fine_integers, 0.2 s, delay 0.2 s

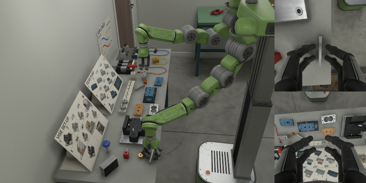R 633 40 325, 0 0 -100, 0 100 0, 31, tips 18 -27 146, 18 21 146, -18 21 146, -18 -21 146. L 517 524 23, 0 1 -100, -100 6 0, 25, tips 18 21 147, 18 -20 147, -18 -20 147, -18 21 147. Base. Camera 313 1469 1196, 21 -78 -59, -98 -21 -7
63278,3971,32522,-7,-31393,27,3126,1842,-2654,14623,1842,2073,14631,-1842,2073,14631,-1842,-2073,14631,51698,52389,2285,-21470,22906,91,2515,1842,2067,14653,1842,-2048,14663,-1842,-2049,14663,-1842,2057,14665,0,0,0

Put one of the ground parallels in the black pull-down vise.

63278,3983,32509,-6,-31403,12,2316,1842,-2133,14664,1842,1837,14609,-1842,1837,14609,-1842,-1837,14609,51693,52387,2283,-21470,22907,92,1413,1843,1460,14653,1842,-1537,14663,-1842,-1538,14663,-1842,1546,14666,0,0,0
